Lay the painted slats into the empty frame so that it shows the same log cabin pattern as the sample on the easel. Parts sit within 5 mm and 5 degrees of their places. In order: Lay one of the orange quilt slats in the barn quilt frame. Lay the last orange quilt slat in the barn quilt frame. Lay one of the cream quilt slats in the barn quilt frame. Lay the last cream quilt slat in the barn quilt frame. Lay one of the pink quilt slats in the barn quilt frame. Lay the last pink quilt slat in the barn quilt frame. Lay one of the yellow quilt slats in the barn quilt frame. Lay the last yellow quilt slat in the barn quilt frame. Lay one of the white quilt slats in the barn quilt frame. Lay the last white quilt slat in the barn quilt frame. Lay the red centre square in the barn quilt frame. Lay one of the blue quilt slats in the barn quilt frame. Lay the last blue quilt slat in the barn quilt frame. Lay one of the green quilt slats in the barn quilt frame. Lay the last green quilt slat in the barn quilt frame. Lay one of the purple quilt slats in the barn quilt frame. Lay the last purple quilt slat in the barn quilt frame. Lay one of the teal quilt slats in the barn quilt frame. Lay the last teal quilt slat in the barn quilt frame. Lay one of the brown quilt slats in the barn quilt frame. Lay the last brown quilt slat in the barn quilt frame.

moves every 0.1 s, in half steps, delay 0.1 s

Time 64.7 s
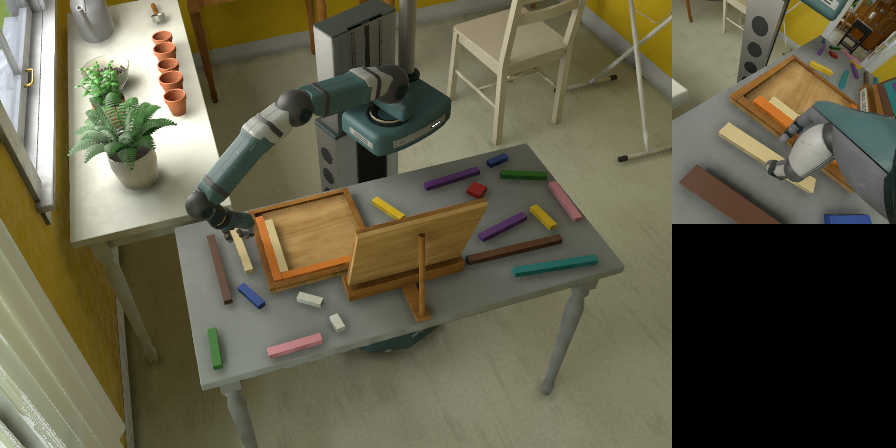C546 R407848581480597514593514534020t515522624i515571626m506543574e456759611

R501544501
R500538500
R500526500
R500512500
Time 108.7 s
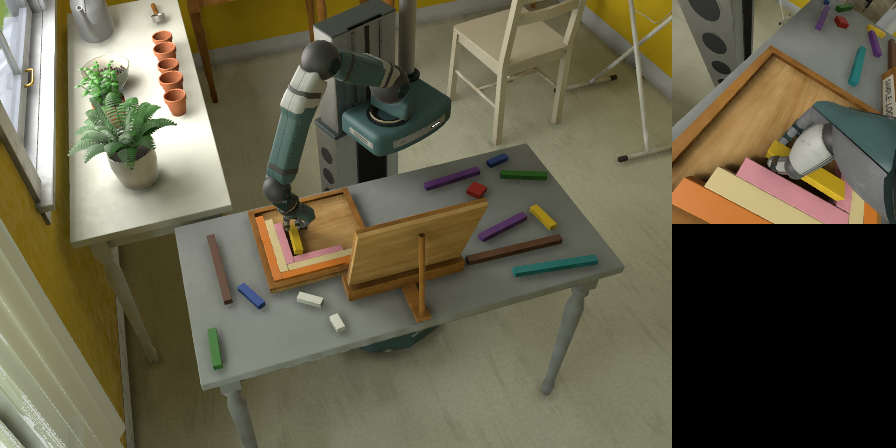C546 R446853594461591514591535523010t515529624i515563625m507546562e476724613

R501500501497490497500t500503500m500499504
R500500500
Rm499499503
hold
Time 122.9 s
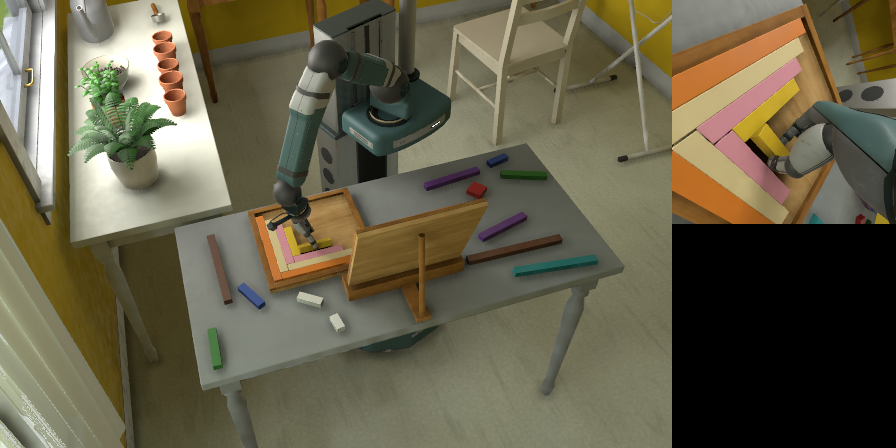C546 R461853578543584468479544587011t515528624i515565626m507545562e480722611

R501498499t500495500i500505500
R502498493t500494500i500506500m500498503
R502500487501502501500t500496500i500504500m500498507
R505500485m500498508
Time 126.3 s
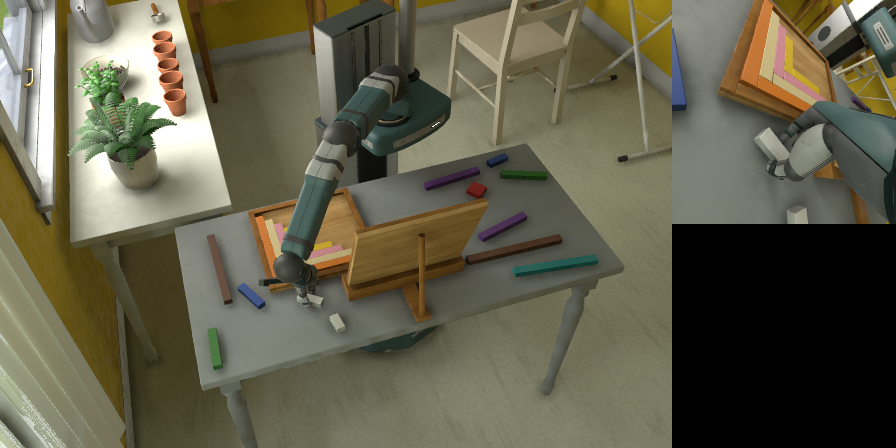C546 R459857531508598484523513596020t515522624i515572625m507543574e486765585

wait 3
Rt501505500i500495500
hold
Rt500505500i500495500
Rt500504500i500495500
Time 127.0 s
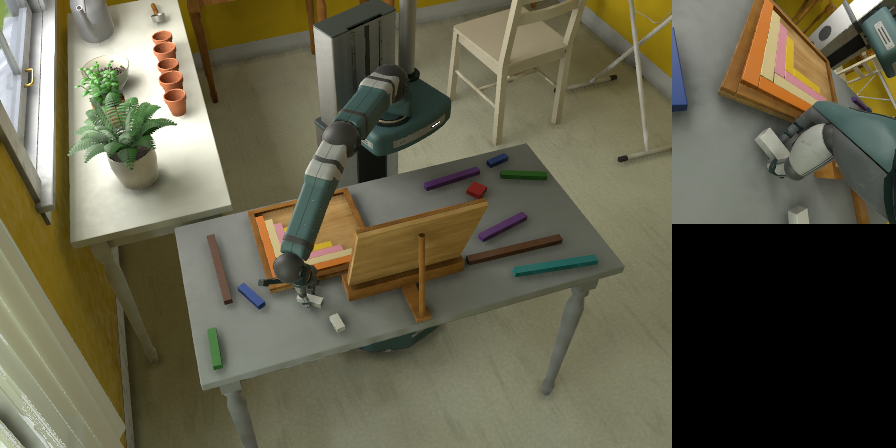C546 R459857531508598484524514596014t515526624i515568625m507543574e486765585

Rt500504500i500495500
Rt500504500i500495500
Rt500501499i500498499
Rt500506498i501493498m500500498
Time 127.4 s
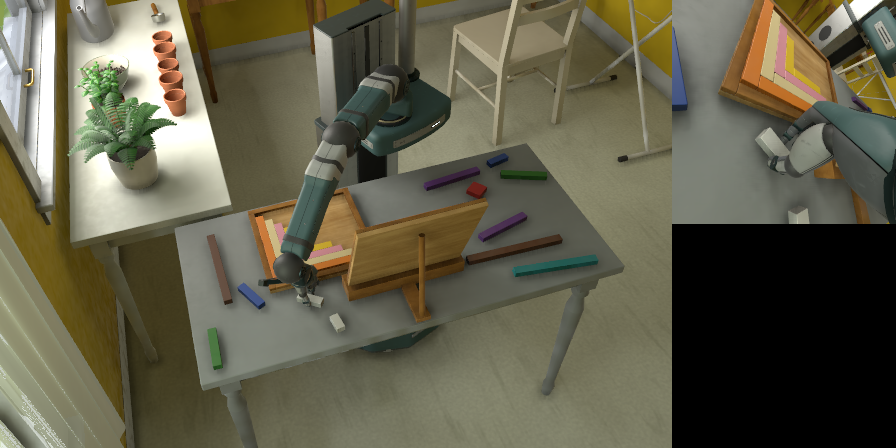C546 R459857531508598484524514596011t515529625i515565626m507543574e486765585

Rt501511497i502489497m500500497
Rt501513496i502487496
R500498500t501513497m500500497
R500492500m500500497
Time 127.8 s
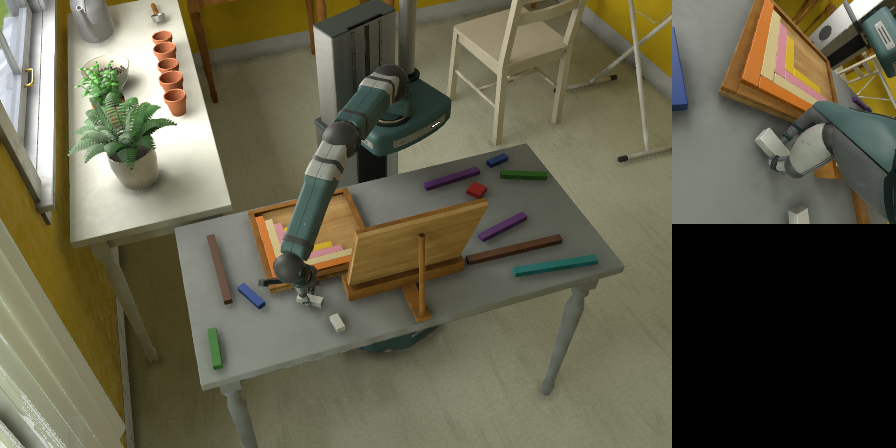C546 R459858531508598484523514596009t515530624i516564625m507543572e486765585

R500480500m500500497
R501464501499498499500m500500497
R498452507496488493500
R495444515490470482500m500500497
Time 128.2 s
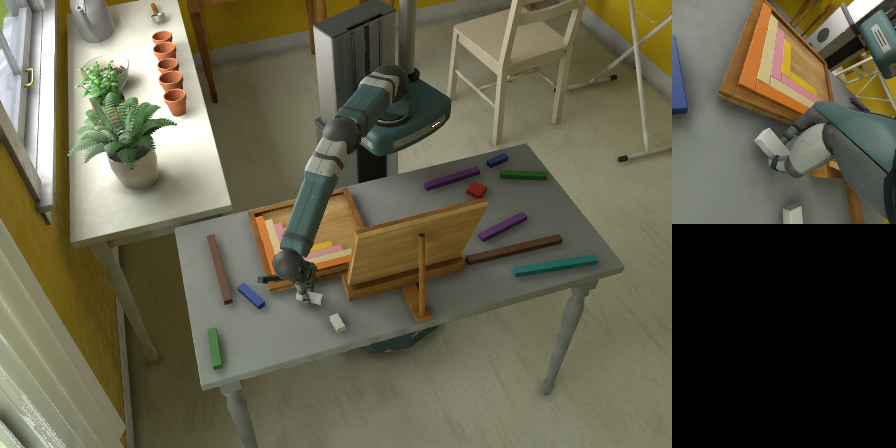C546 R459852532510598483522514597009t515530624i516564625m507544568e486759586

R490448525483450472500
R488466532477432465500m500500497
R488484535474422462500
R490492533473420460500
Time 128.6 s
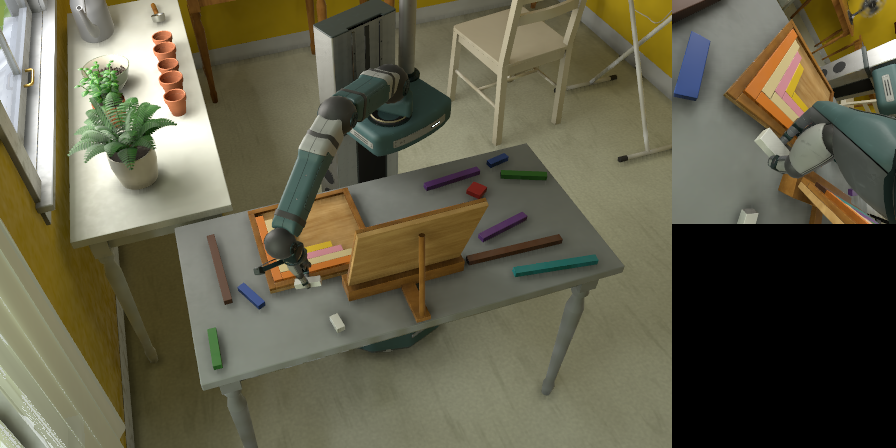C546 R458842537539590480485528595009t515530624i515564625m507544565e483746593

R490496531474418462500m500501498
R491500529472418463500
R493502528472416466500
R496504528472416466500
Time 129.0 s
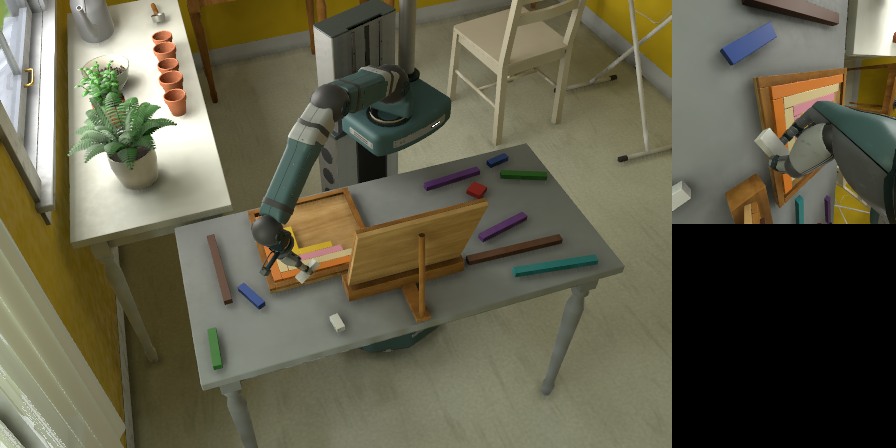C546 R457841545570571499446555563009t515530624i515564625m507544563e479743596

R496504525474416467500
R497502524473414470500
R500502524473414470500
R501502526475414472500
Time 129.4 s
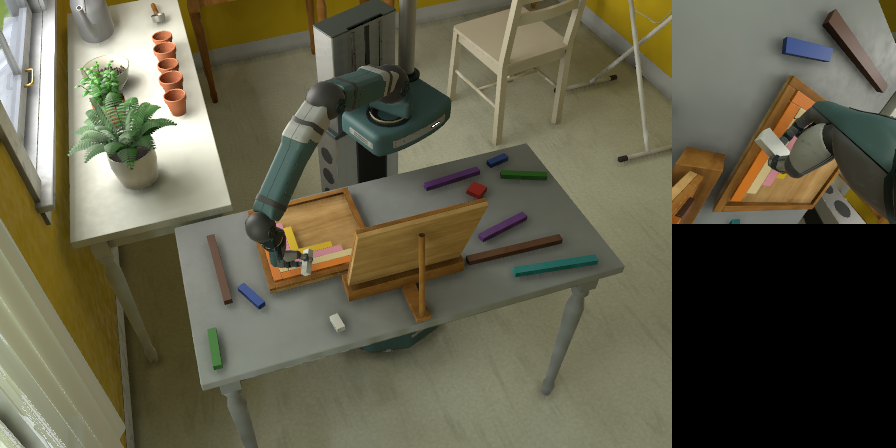C546 R456841551576557530437576516009t515530624i515564625m507545563e477743597

R501502526475414472500
R504500526476412473500
R506498527476412473500
R506498527477412475500
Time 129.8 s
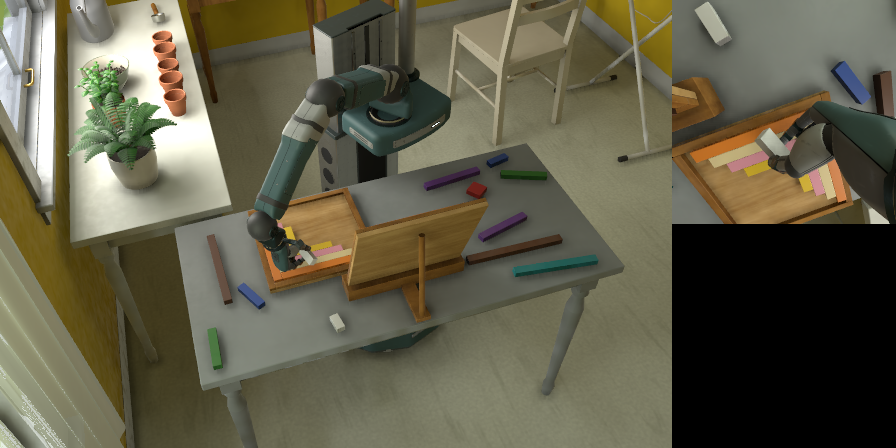C546 R456842558556552565462585465009t515530624i515564625m507545563e477741598

R507500529477412475500
R508498530479410476500
R508498533479410476500
R508498536480410478500
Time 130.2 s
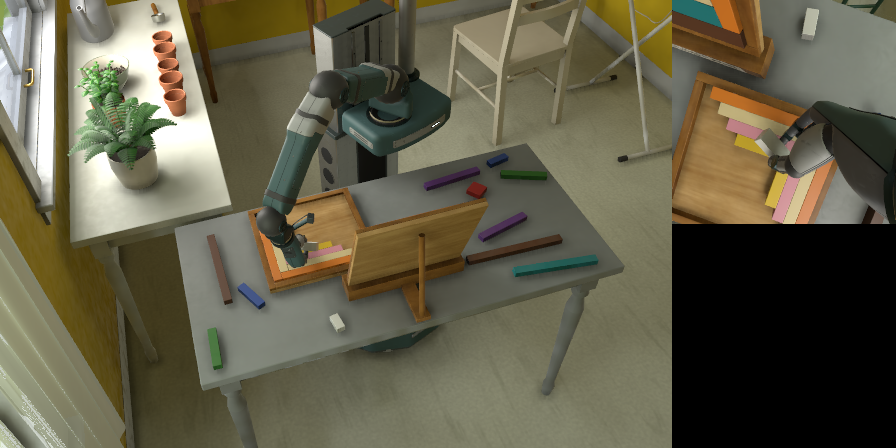C546 R456842566509559580519578440009t515530624i515564625m507545563e481734600

R506498537482410476500
R506498537482410476500
R506500540480410478500t503513497
R503500543481410479500
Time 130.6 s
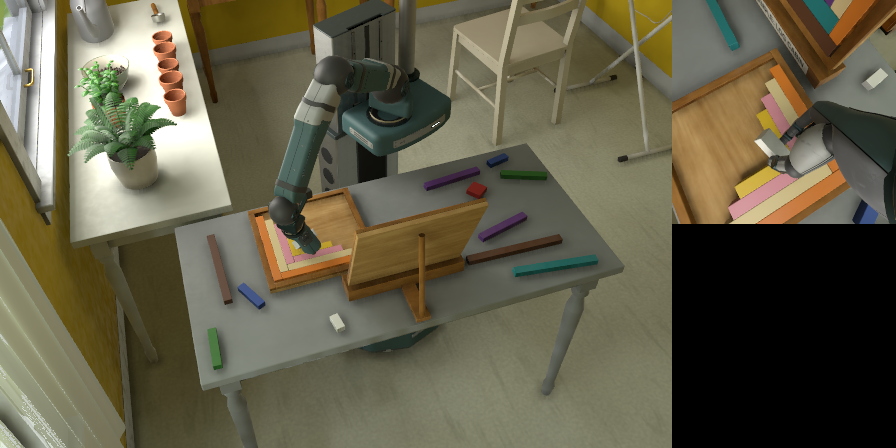C546 R456842573470572562567562460009t515530624i515564625m507545563e485725605

R502500544481410479500
R500502545481410479500
R499502541483418481500
R500502533487434485500
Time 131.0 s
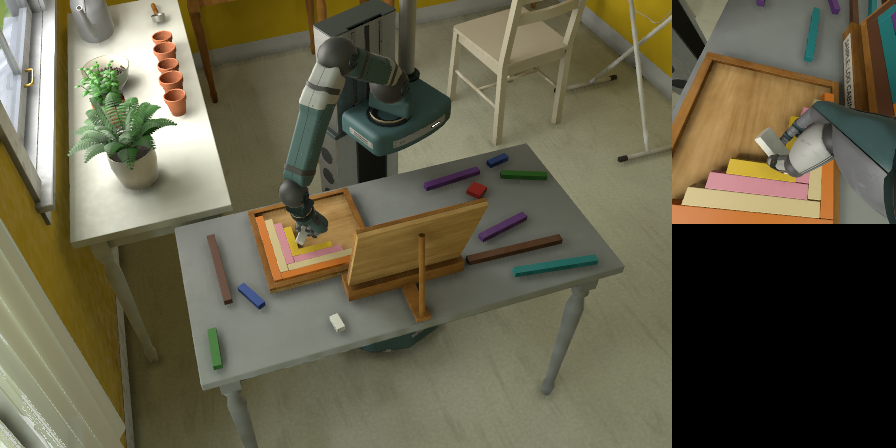C546 R455843582453585522588547507009t516530624i515564625m507545563e487717612

R500502521492456491500
R502500509496480496500t501512496
hold
hold
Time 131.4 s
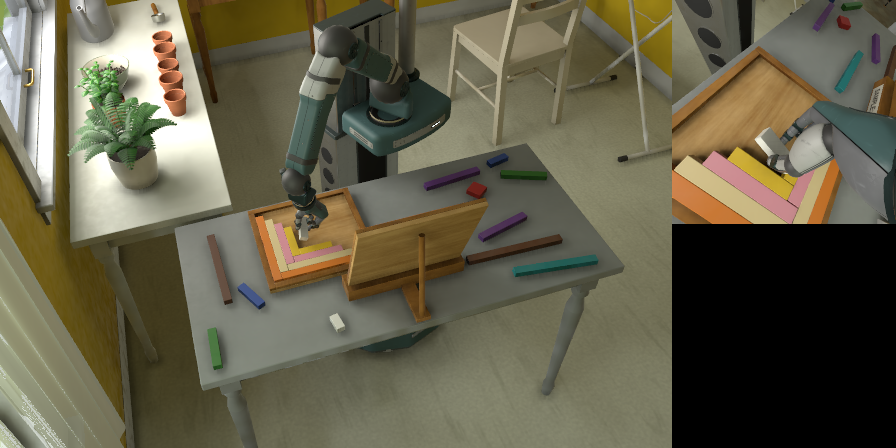C546 R455843585454589504586543529009t516530624i515564625m507545563e487715615

hold
R501510499501500499500t500511497i501489497
R501520499t500509498i501491498
R501530499500498500500t500508498i501492498
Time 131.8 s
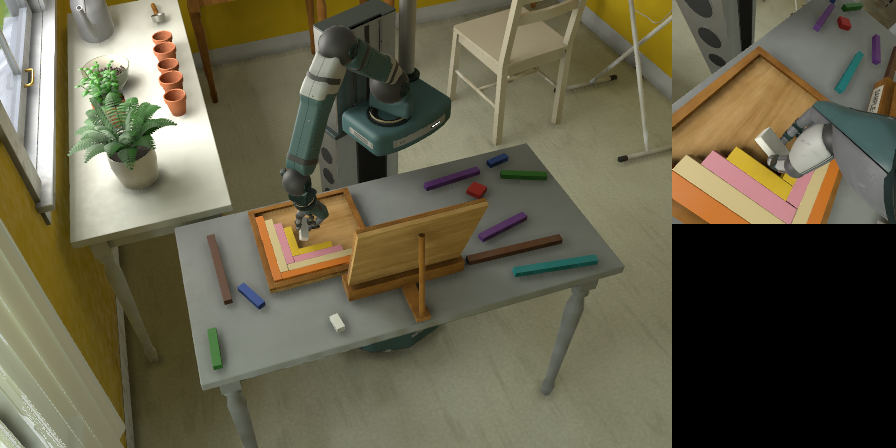C546 R456845585454589505586542529009t516530624i515564625m507545563e486716613

R501536499t500507498
R497532497i501493498
R492524494t500506498
R493514495t501506499
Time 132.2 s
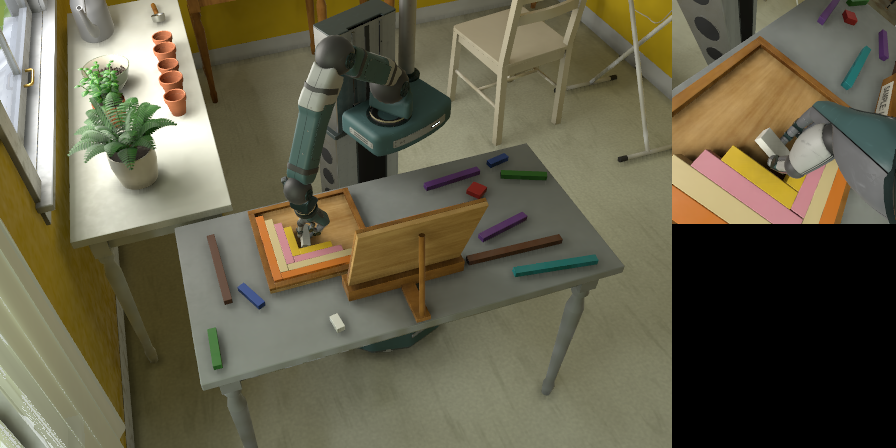C546 R455852584454589504586542530010t515530624i515564625m507545563e484721610

R497506497500498500500i501494499m500500501
hold
hold
hold
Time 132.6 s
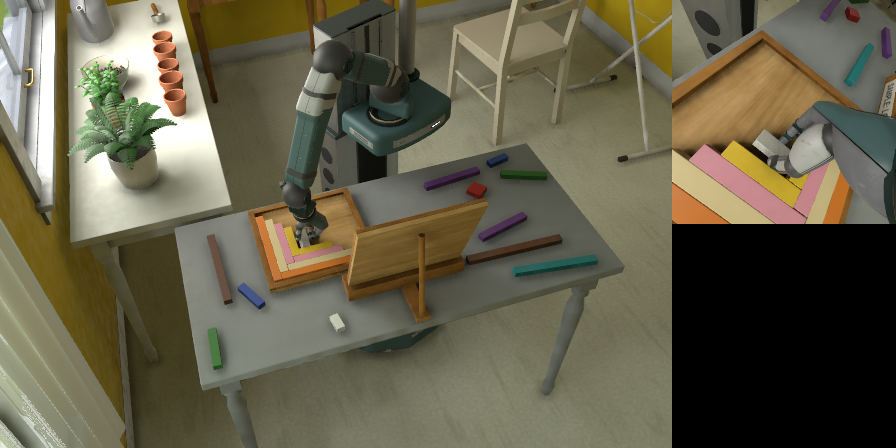C546 R455853584455589504586542530010t516529624i515564626m507544563e483721609

R500498500t500504499i501495499
R500498500500502500500t500501500i500498500
R500498500t500499500i500501500
R499498499500502500500t500497500i500503500
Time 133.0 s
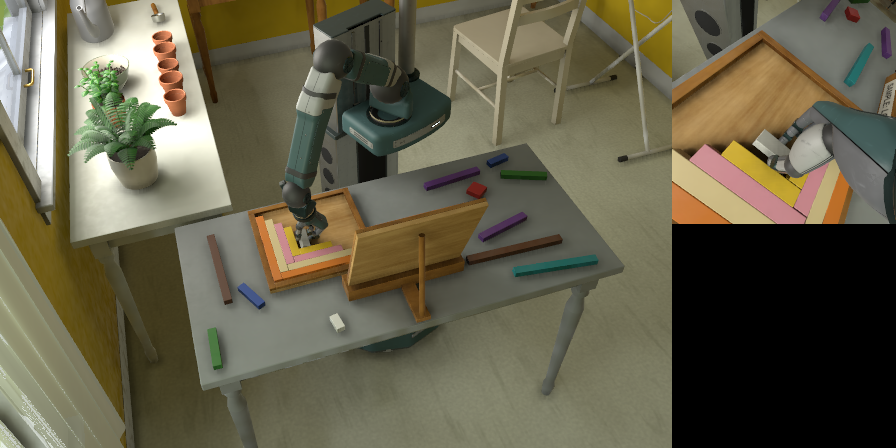C546 R455853584455589504586542530010t516529624i515565626m507544564e483721609

R495498497t500495500i500505500
R489500497t500494500i500506500m500501503
R486500496t500496500i500504500m500499507
R486500496m499498508
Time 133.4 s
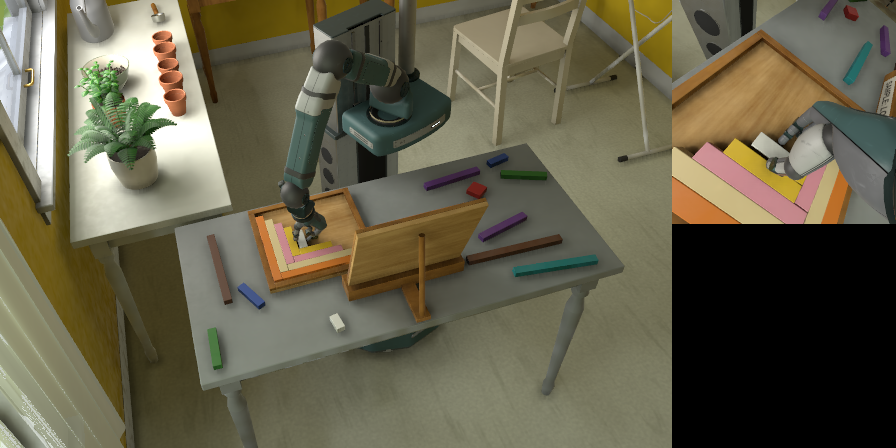C546 R453853583455589504586542529018t516524624i515570626m507545565e482722610

R488502495i500501499m499499507
R490502495
R495502497500500500500
Rm500500501
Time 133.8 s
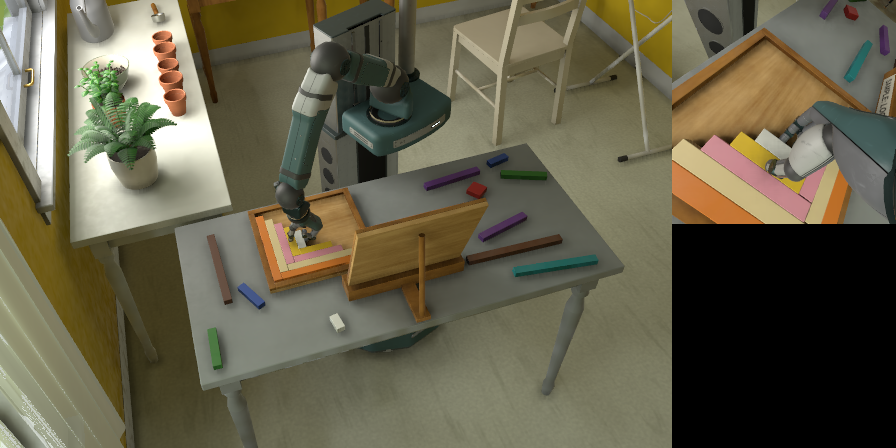C546 R450853582455589505586542529020t515523624i515572625m506543573e481723609

Rm500500501
Ri500498500
hold
R503500500i500497501
R507496502
R508486500500498500500
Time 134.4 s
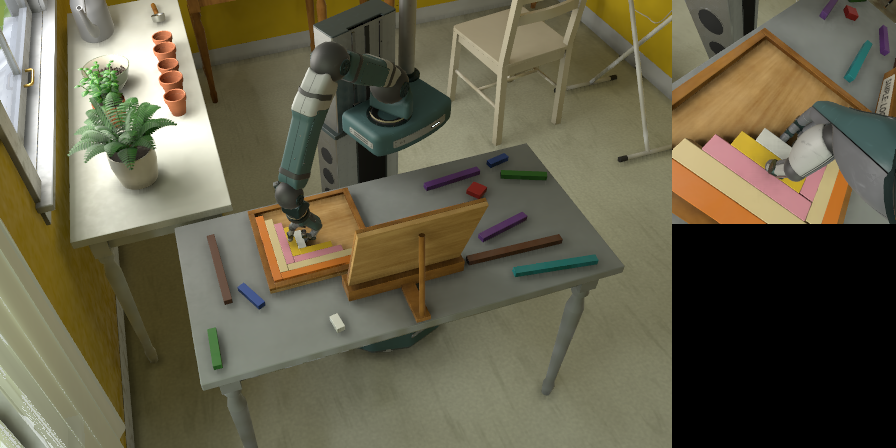C546 R451852583455589505586542529020t515523624i515572626m506543574e481723610

R504476499i500497500
R501470499i500500499
R500468500
R500480500i500501500
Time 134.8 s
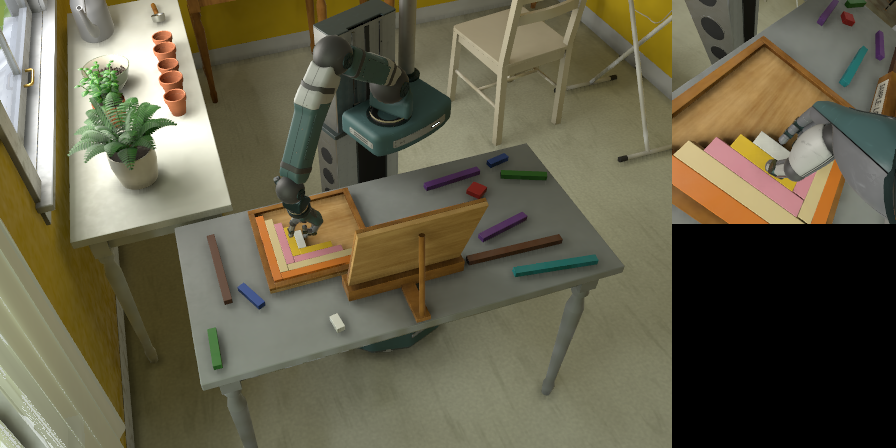C546 R451846582455589504586542530019t515523624i515570625m506544574e484718612

hold
R500500500
hold
hold
hold
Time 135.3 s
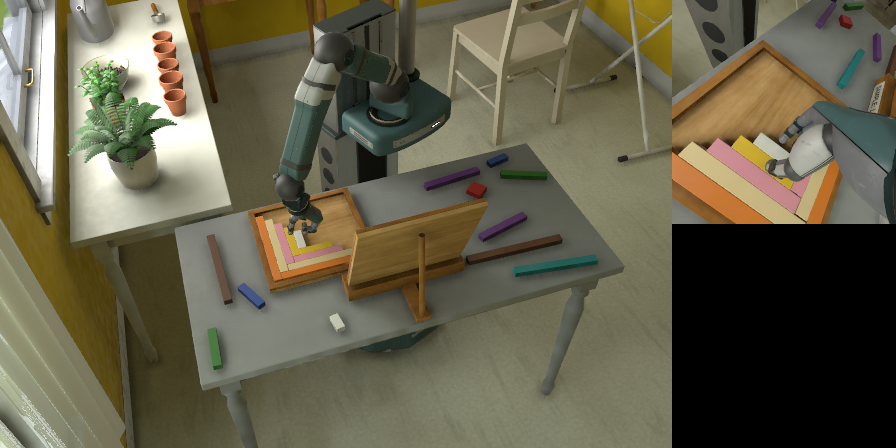C546 R451845583455589504586542530019t515523624i515571626m506544574e484718613

R502500482500518508500t500505500i500494500
R507498459499540514500
R512498436499562523500i500494500
R513498416496582525500t500504500i500495500
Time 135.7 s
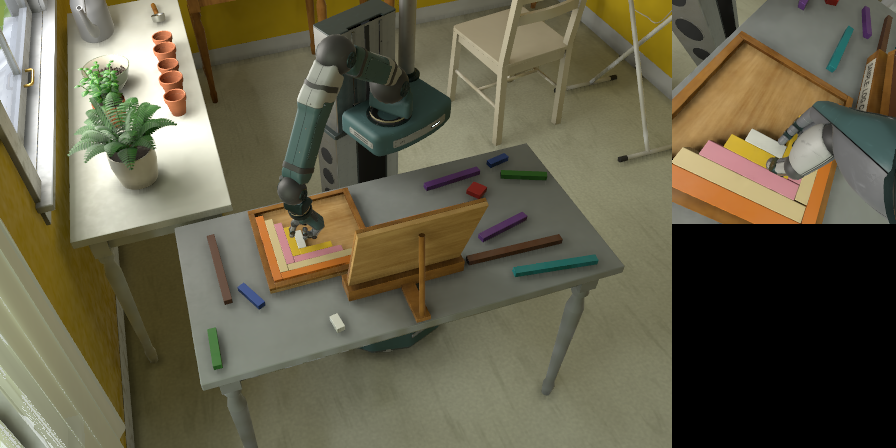C546 R452845577450585514587549511013t516527624i516566626m506544574e485719611

R509496408492592524500t500504500
R505496410487594522500t500503499i500495498
R499496412485596519500t500502500i500499500
R496496415484596515500t499501500
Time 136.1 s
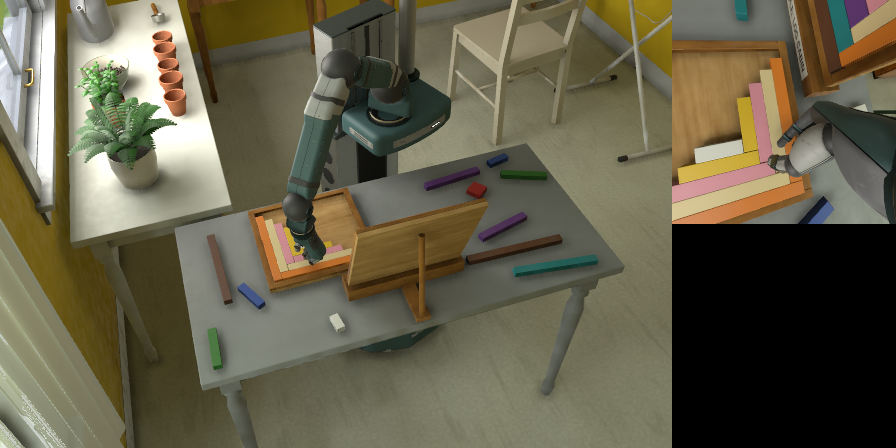C546 R455844558456579543564561453006t516531624i516561625m506544574e488724604

R493496417482594510500
R493498420480594507500
R494500427477596504500
R498500432474596501500
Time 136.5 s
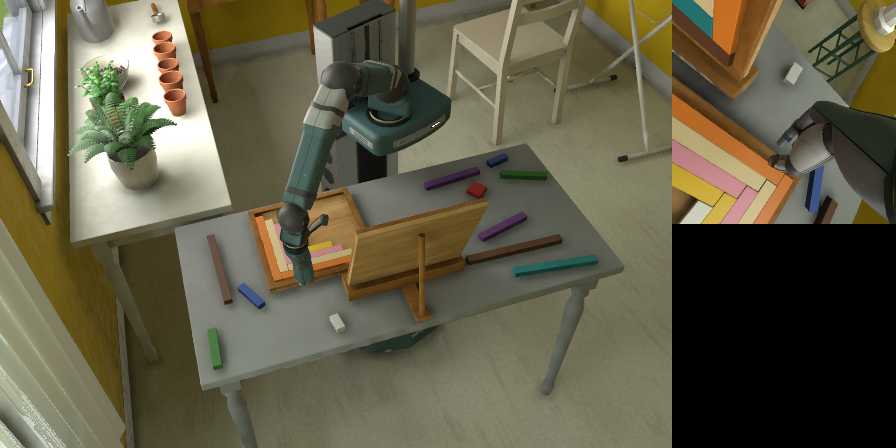C546 R455844539493585553502553415007t515531624i516562626m506544574e488731598

R505504437472594498500
R513506443471592494500
R520510447469592490500
R530512452468592485500
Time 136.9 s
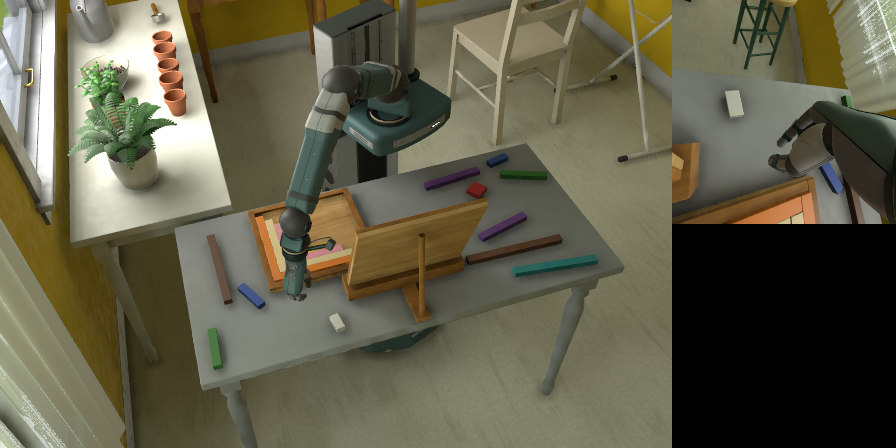C546 R459845525527593527445537426007t515531624i516562626m506544574e489732597

R539516457467590481500
R543520461466586477500
R541518468470572478500
R534514478477552480500
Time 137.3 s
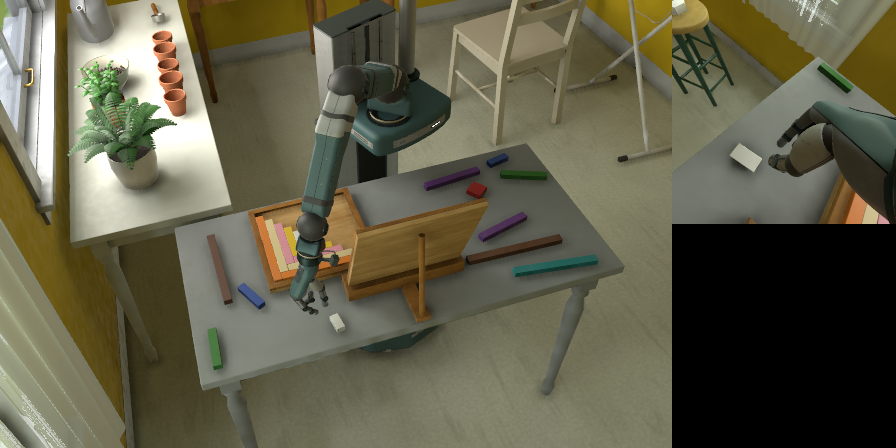C546 R469849514545587481414536463007t515531624i516562626m506544574e493731596

R522508489488528489500
hold
hold
R500500500500500500500
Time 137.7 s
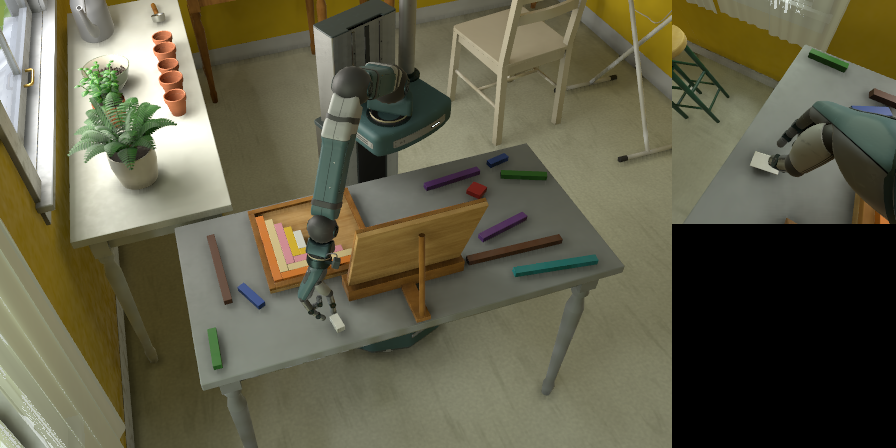C546 R471850512546584471412538472007t515531624i516562626m506544574e494732595

R500502500
R503510497
R506518495
R509522492499498501500
R507524493
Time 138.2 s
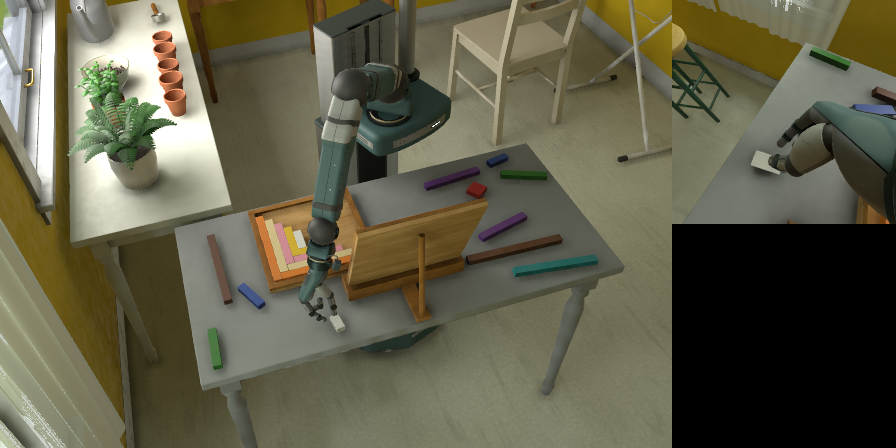C546 R472853511546584471412539471007t515531624i516562626m506544574e494734593

R504520496
R500514500500500500500
R497508505
R492506509
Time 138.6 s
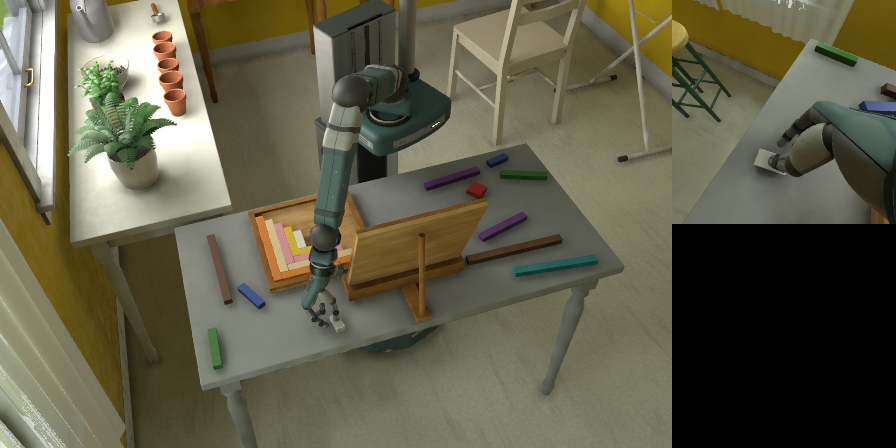C546 R473856511546584471412538470007t516530624i516562626m506544574e494736592

R484506515501500501500
R476504521503498503500
R472504525503498503500t497504499
R466504528501498504500t496504499
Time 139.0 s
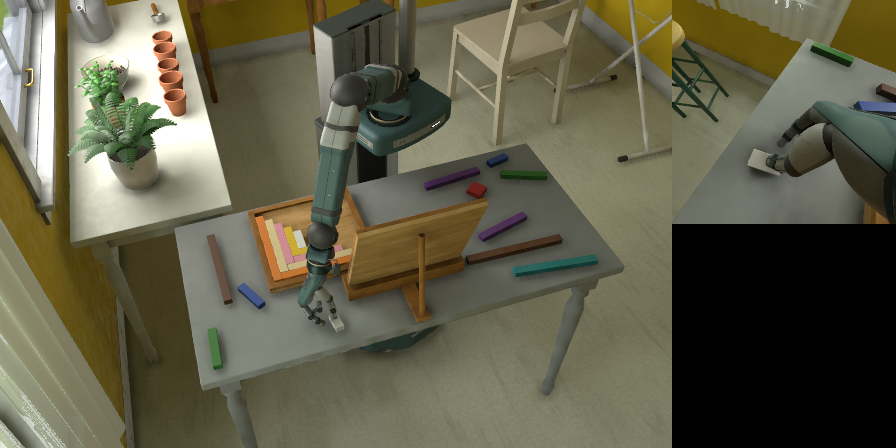C546 R470856513545584471412537470009t518529625i516562626m506544574e493735593

R463502530501498504500t496505499
R461502535503500503500t495506499
R460502533501500504500t498504499
R463500530503498506500t501500500
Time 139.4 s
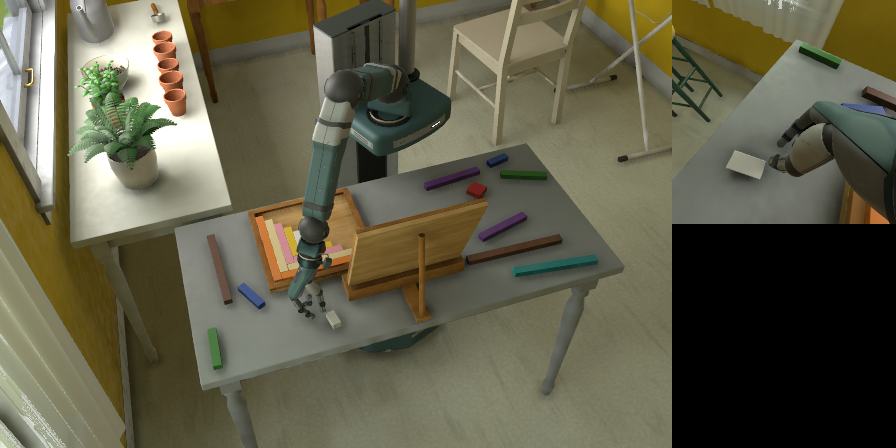C546 R463857519543586473411535471006t514532624i516562626m506544574e489734596

R466498528t502498500
R466498528503498503500
R469500525503498503500
R475500523
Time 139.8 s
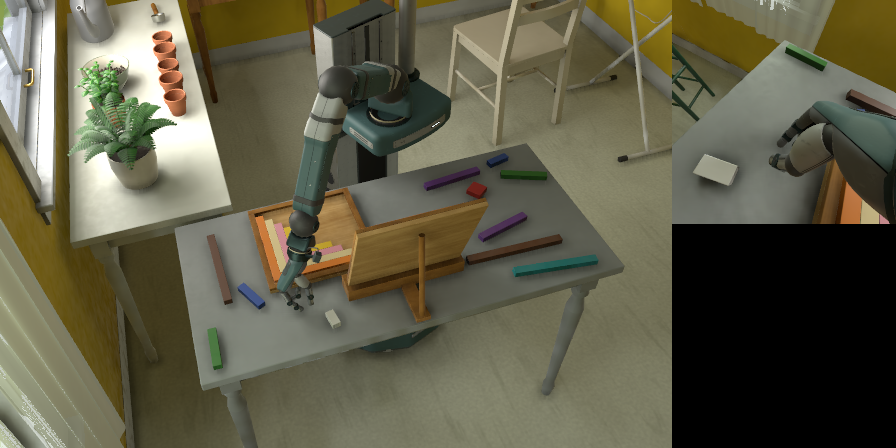C546 R454856526540588475410533470006t515532624i516562626m506544574e485732599

R481498517500500503500
R484498512
R490500506501500501500
hold
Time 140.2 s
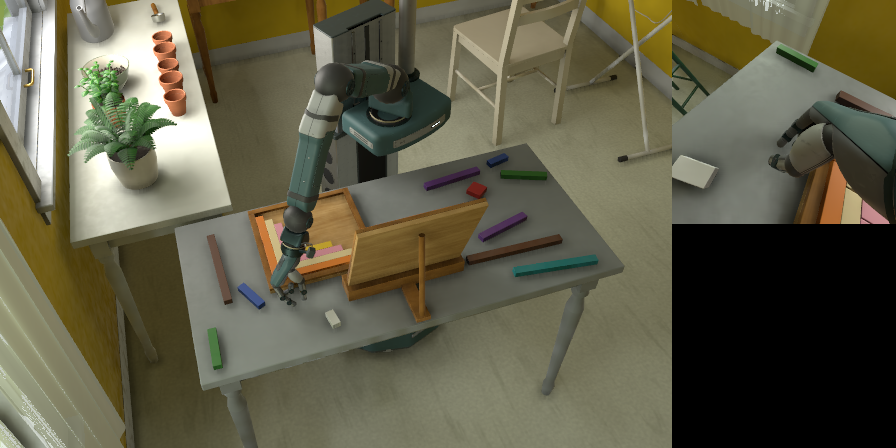C546 R451856530539589475410531470006t515531624i516562626m506544574e483732600

hold
hold
R510492494499500499500
R522484483
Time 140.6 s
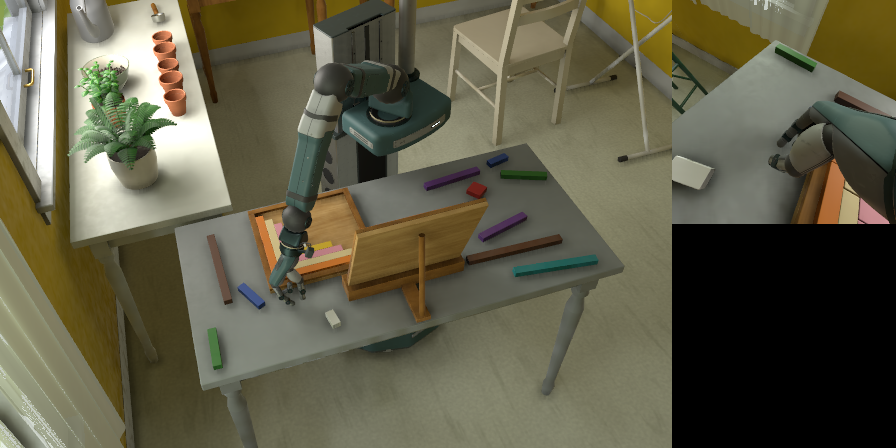C546 R451856529539589475410531470006t515531624i516562626m506544574e484731600

R535484474496502496500
R546488464495504494500
R553494458495504494500
R556498455493502495500
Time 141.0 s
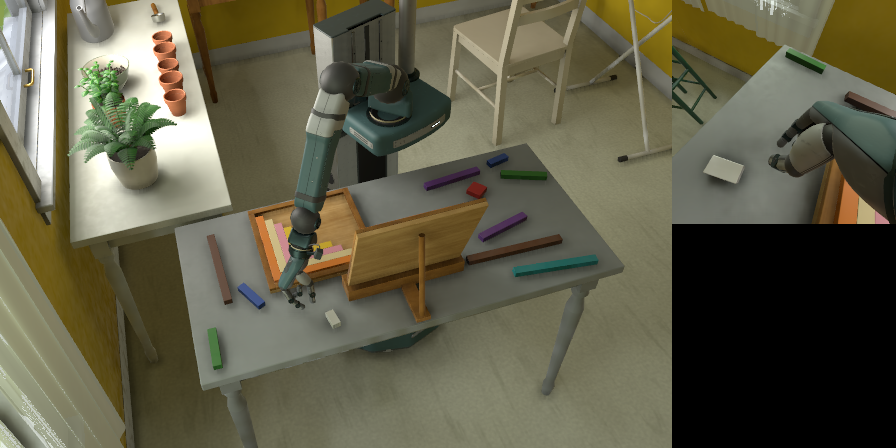C546 R460853522542586472411534471006t515531624i516562626m506544574e489731598

R555502456493504495500
R549506462495504494500
R531514475
R515520490499500499500
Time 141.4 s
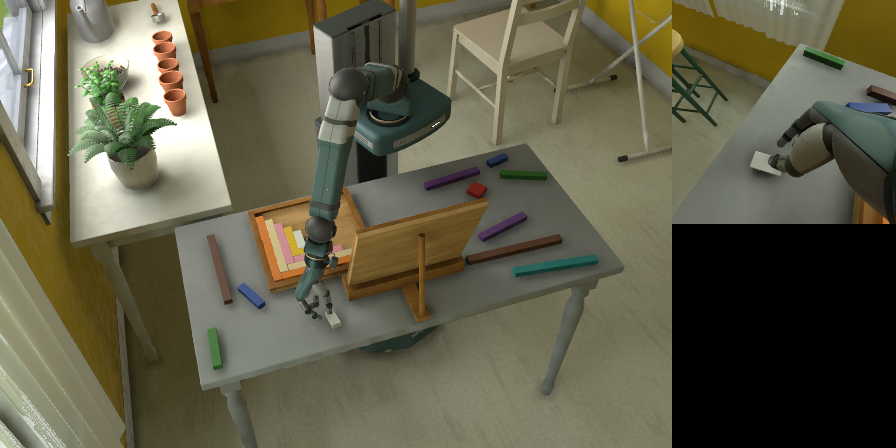C546 R470854514544584468411536471006t515531624i516562626m506544574e493733594

R506518497
R501510499
hold
R500512500
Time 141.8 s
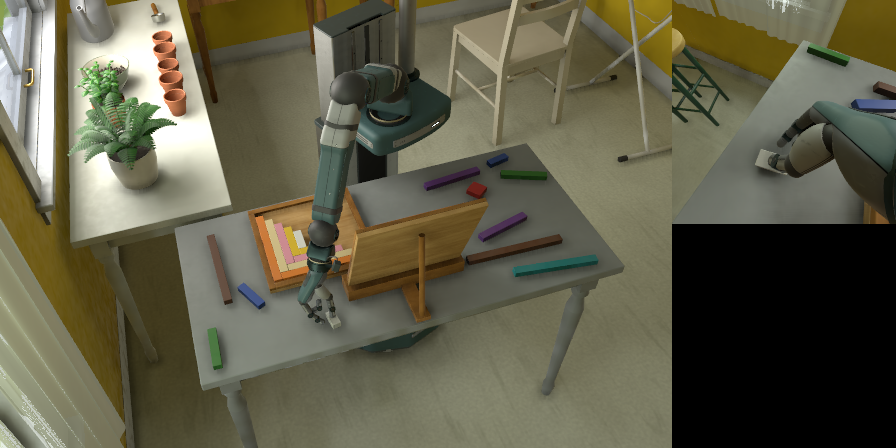C546 R471856513545583467411536471007t516531624i516562626m506544574e493735593

Rt499501501
hold
R497508503t498505500i500493499
R496496501500500500500t498506500i500493500
R493482498t498507500
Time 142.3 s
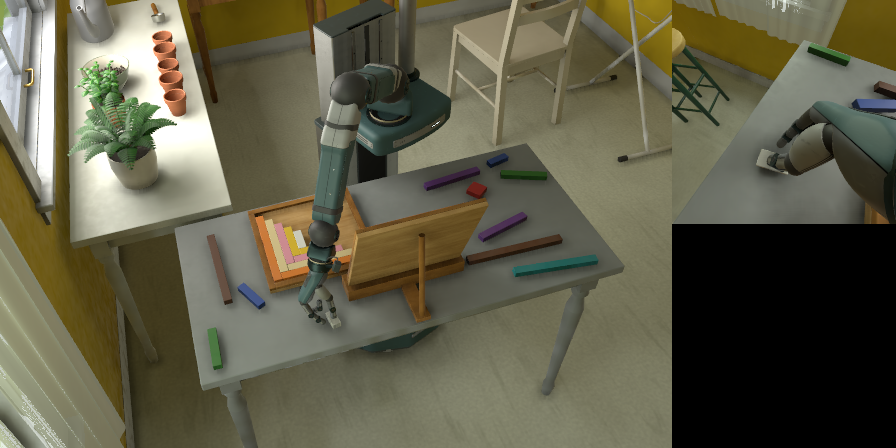C546 R471856513545583467411536471003t516532625i516558626m506544574e493734593

R491476490510496499500t499506500i501494500
R492482483520490495500t500506499i501494499
R496492477526486496500t500506499
R497498473527484494500t500503499i500497499
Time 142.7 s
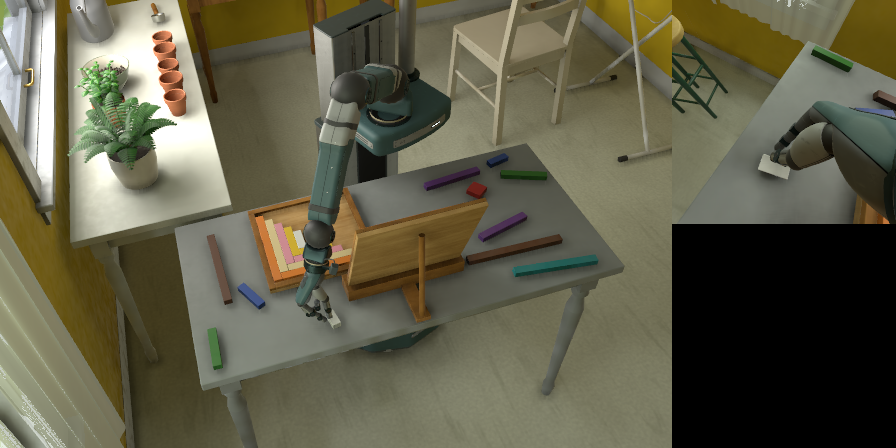C546 R470852511548585478413541471000t515539625i517552626m506544574e493735593

R507498475529482493500t501506498i501494498m500500498
R517498480529482493500t501504499i501495499m500500497
R521500484526482493500m500500497
R519504486522484494500m500500497
